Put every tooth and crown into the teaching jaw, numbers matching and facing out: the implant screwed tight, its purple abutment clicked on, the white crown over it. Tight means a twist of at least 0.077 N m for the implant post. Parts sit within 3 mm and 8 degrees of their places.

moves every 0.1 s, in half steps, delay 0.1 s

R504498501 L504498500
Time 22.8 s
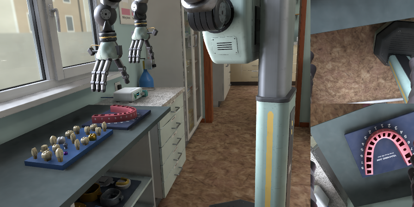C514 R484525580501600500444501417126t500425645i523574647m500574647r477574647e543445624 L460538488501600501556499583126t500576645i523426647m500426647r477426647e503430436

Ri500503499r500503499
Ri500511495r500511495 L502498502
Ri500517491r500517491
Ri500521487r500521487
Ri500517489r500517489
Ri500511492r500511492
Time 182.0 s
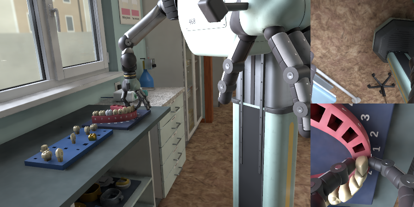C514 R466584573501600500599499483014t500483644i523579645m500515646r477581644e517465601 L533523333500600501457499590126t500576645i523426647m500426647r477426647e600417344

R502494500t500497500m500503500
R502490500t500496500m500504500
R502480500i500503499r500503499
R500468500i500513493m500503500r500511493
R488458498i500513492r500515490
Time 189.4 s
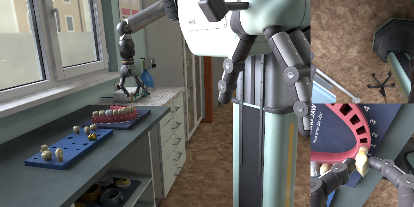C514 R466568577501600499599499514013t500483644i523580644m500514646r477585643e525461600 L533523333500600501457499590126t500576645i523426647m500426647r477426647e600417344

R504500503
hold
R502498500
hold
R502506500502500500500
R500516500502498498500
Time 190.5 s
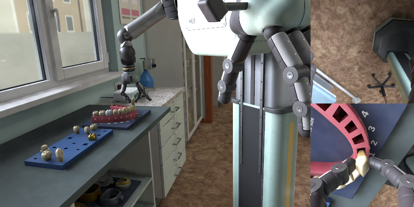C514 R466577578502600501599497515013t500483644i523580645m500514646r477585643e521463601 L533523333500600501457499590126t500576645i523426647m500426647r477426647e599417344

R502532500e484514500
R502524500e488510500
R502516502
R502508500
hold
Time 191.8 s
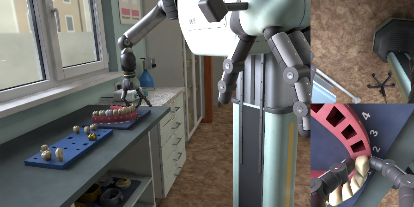C514 R466584578503600501599497515016t500482644i523580645m500516646r477585643e518465601 L533523333500600501457499590126t500576645i523426647m500426647r477426647e599417344

R502496500t500494500i500504498m500506500r500502499
R502492500t500493500i500513492m500507500r500510493
R502480502t500495500i500514492m500505500r500513491
R502466498i500513491
R496456486i500511492r500509492
R488452471500502500500i500505496r500506495
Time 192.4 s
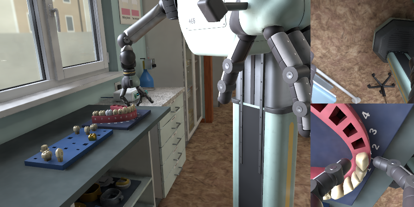C514 R466580578503600501599497515029t500476644i523595636m500522646r477596635e519464601 L533523333500600501457499590126t500576645i523426647m500426647r477426647e599417344

R465464448500506500500i500507493e466512498
R445480428500508500500i500504496e433524496
R433490414500510500500i500504496e406528488
R436496407500510500500i500502498e399524480
R443500398498512500500e398526472
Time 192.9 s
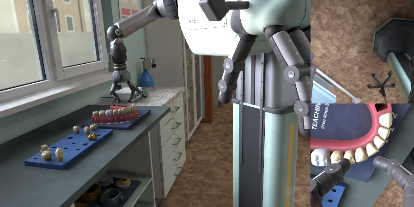C514 R455572563502600501600497510029t500475644i523599633m500522646r477602629e507467599 L533523333500600501457499590126t500576645i523426647m500426647r477426647e599416344

R453498395498512502500
R460498392500512502500i500502498
R468498391500514500500
R476500386498516500500i500505496
R482500387498516502500
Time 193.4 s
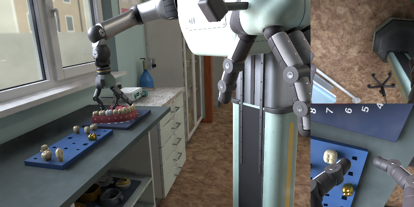C514 R442572534502600500600498498029t500475644i523597634m500522646r477602630e480473589 L533523333500600501457499590126t500576645i523426647m500426647r477426647e600417344

R476498386500514502500
R466498389500514500500e411512418
R460498390498514500500i500502498e416508408
R456498391498516502500e421492401
R456498393500514502500e429476398
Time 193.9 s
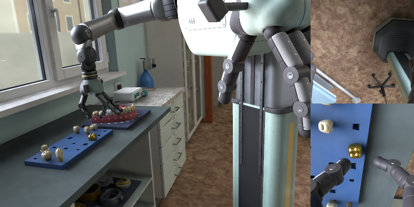C514 R434572504502600500599499484029t500475644i523601630m500522646r477602630e457478569 L533523333500600501457499590126t500576645i523426647m500426647r477426647e600417344

R455496395500512502500i500502498e436472391
R457500397500512500500i500503497e450486393
R457502397498512500500e459502394
R460506404498510502500e469506401
R463510416500508502500
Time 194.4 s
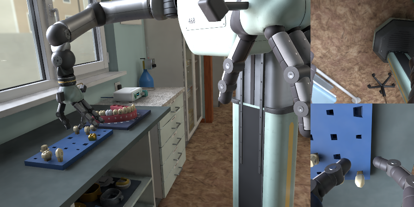C514 R421572475501600500596499472029t500475644i523601631m500522646r477602630e441474540 L533523333500600501457499590126t500576645i523426647m500426647r477426647e600416344

R471516431498506502500
R479522448498504500500
R486522469
R494520485500502502500
hold
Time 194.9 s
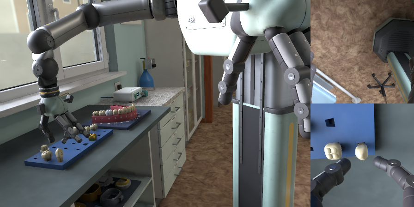C514 R414577458501600500594499467029t500475644i523601631m500522646r477602630e437477522 L533523333500600501457499590126t500576645i523426647m500426647r477426647e600416344

R500502502
hold
hold
R502506504
R502514504
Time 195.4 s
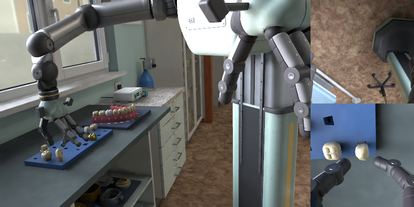C514 R413579457500600500594500466029t500475644i523601631m500522646r477602630e437478520 L533523333500600501457499590126t500576645i523426647m500426647r477426647e600416344

R502520504
R500524504498500500500
R500528504
R502526502
R502520502
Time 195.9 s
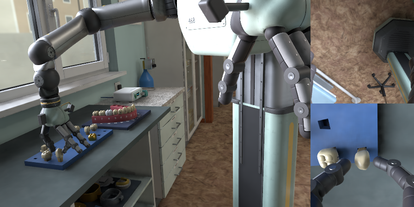C514 R414585458500600500594500466029t500475644i523601631m500522646r477602630e438481520 L533523333500600501457499590126t500576645i523426647m500426647r477426647e600416344

R502514502
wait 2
R500498502
hold
Rt500501500i500502498m500499500
Rt500504500m500496500
hold
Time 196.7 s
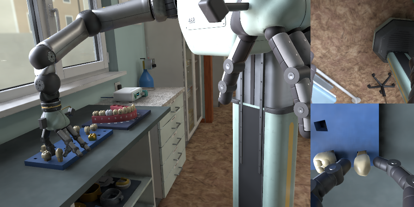C514 R413588457500600500594500466029t500475644i523600631m500522646r477602630e438483520 L533523333500600501457499590126t500576645i523426647m500426647r477426647e600416344

Rm500496500
Rt500504500m500496500
hold
Rt500499500m500499500
Rt500502499i500502498m500494498r500499501
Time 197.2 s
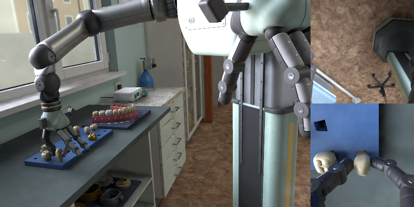C514 R414588457500600500594500466019t500480644i523600632m500518647r477602630e438483520 L533523333500600501457499590126t500576645i523426647m500426647r477426647e600416344

Rt500505498i500499501m500489496r500496503
Rt500508498i500495504m500488496r500493506
R502496502i500493505m500490496r500494505
R502486502t500508497i500493505m500490496r500494505
R500470502i500493505m500489496r500493505
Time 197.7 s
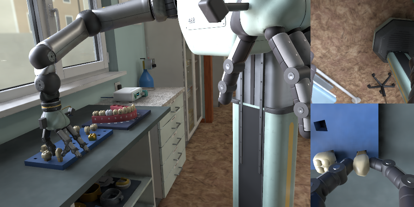C514 R414588457500600500594500466017t500481644i523594637m500515646r477596635e438483520 L533523333500600501457499590126t500576645i523426647m500426647r477426647e600416344

R500450502i500493504r500494504
R503436508t500507498i500494504
R511424527500494500500i500496503r500496503e500454534
R523424552500490500500i500495502r500495503e503432554
R534444582500486500500i500499501r500496502e514428577
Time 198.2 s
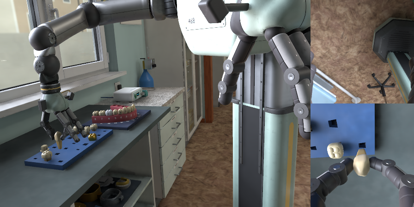C514 R415572461500600500595500469017t500481644i523586642m500515646r477589640e438475525 L533523333500600501457499590126t500576645i523426647m500426647r477426647e600417344

R543468605500484498500t500508498i500501499r500499500e524452598
R549490615502482498500i500499500r500498501
R547498617500480498500i500503498r500496502
R547502619500478498500
R547498615500478500500
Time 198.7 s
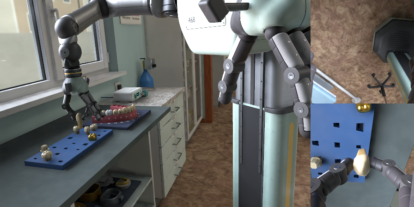C514 R427566490500600499599500485017t500481645i523583644m500516646r477583643e446466552 L533523333500600501457499590126t500576645i523426647m500426647r477426647e600416344

R549498617502476500500r500497501
R549500615502476498500
R543500618502476498500
R537500616500476500500r500498501
R533500619500474500500
